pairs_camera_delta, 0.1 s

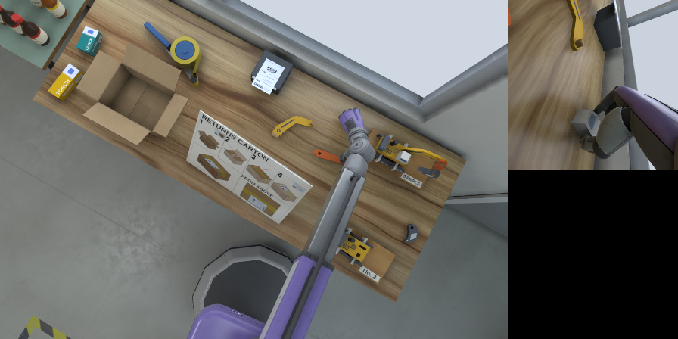R 370 -189 1425, 45 -23 86, -57 -82 8, 15, tips 15 22 122, 15 72 123, 7 33 81, -8 30 73, -17 31 64. Base. Camera 1416, 1 -10 -99

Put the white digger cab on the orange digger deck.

position x=+0 y=+0 z=+0 grip=-15 thumb thumb_x=+1 thumb_y=+10 thumb_z=-3 index index_x=+1 index_y=-11 index_z=-2 middle middle_x=+0 middle_y=-1 middle_z=-5 ring ring_x=+0 ring_y=-1 ring_z=-4 little little_x=+1 little_y=-1 little_z=-5 | base forward=+0 left=+0 turn_left=+0.0
